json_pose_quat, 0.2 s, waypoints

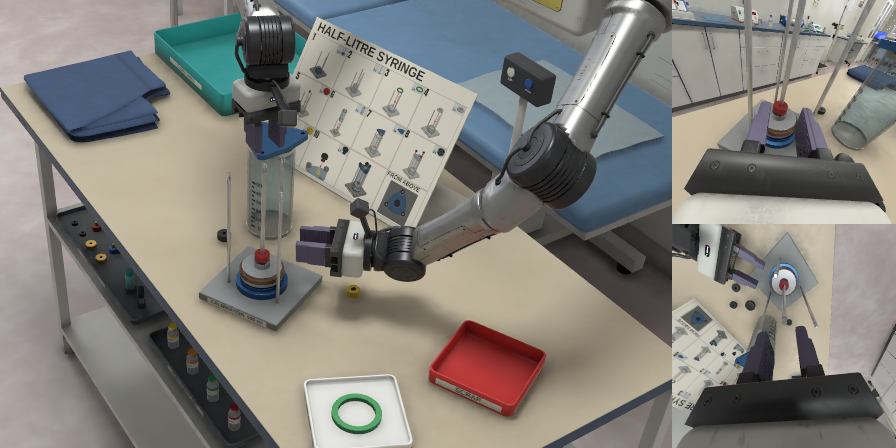R 567 -67 318, 0 0 -100, 99 -15 0, 30. L 519 -11 118, 66 -75 -5, -75 -66 0, 33. Base. Camera 1433 1037 1191, -55 -59 -59, -76 65 6
{"right": {"position": [0.567, -0.067, 0.318], "rotation": [0.001, 0.759, 0.651, 0.000], "gripper": 0.030}, "left": {"position": [0.519, -0.011, 0.118], "rotation": [0.283, 0.660, -0.301, 0.627], "gripper": 0.033}, "base": [0.000, 0.000, 0.000]}

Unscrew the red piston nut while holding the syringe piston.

{"right": {"position": [0.567, -0.067, 0.299]}, "left": {"position": [0.519, -0.011, 0.098], "rotation": [0.284, 0.660, -0.300, 0.627]}}
